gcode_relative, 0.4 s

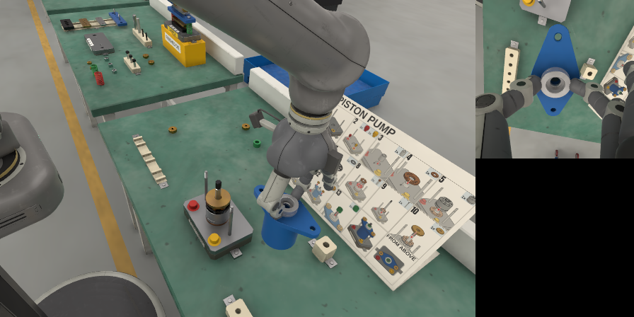R 472 -365 241, 0 -1 -100, 100 9 0, 37, tips 0 -30 175, 30 100 175, 0 30 177, -30 100 175. Base. Camera 150 -566 665, 51 54 -67, 77 -64 6

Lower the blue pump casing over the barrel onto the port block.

G91 G1 X-9.8 Y54.7 Z32.1 A0.1 B0.0 C-5.6 S21.9
